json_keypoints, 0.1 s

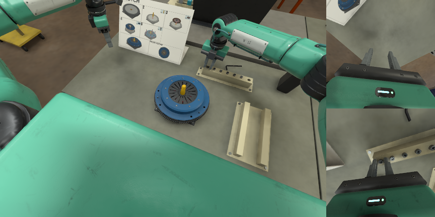R 704 21 879, 0 1 -100, -12 -99 -1, 21. L 552 494 989, -1 -1 -100, -73 -68 1, 46. Base. Camera 115 28 1400, 43 19 -88, 40 -92 0
{"right": {"points": [704.4, 20.2, 999.0, 706.9, 41.6, 879.2, 701.8, 0.6, 878.9]}, "left": {"points": [553.3, 495.5, 1108.9, 527.7, 472.1, 989.4, 576.1, 516.8, 988.4]}, "base": [0.0, 0.0, 0.000]}

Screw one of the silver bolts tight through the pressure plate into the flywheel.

{"right": {"points": [703.9, 20.3, 998.9, 705.7, 35.8, 879.0, 702.1, 6.9, 878.8]}}
